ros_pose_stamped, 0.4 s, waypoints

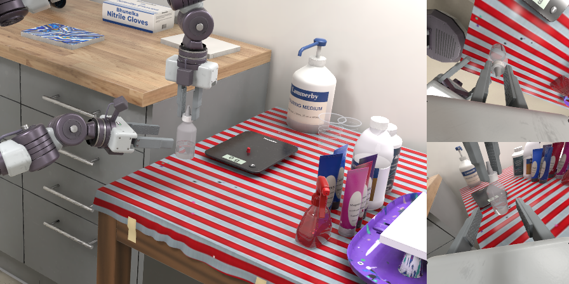R 485 318 874, 45 87 -17, 89 -46 0, 70. L 513 372 912, 0 0 -100, 98 22 0, 24. Camera 1394 -843 1507, -51 77 -40, 81 58 9
right_pose: {position: {x: 0.4855, y: 0.3184, z: 0.8739}, orientation: {x: -0.654, y: -0.399, z: -0.550, w: 0.333}}
right_gripper: {position: 0.0700}
left_pose: {position: {x: 0.5129, y: 0.3724, z: 0.9123}, orientation: {x: 0.625, y: 0.781, z: 0.001, w: 0.001}}
left_gripper: {position: 0.0244}

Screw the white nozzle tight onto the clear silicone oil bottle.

right_pose: {position: {x: 0.4875, y: 0.3236, z: 0.8714}, orientation: {x: -0.655, y: -0.398, z: -0.548, w: 0.337}}
left_pose: {position: {x: 0.5114, y: 0.3692, z: 0.9127}, orientation: {x: 0.623, y: 0.782, z: -0.001, w: 0.002}}
left_gripper: {position: 0.0000}
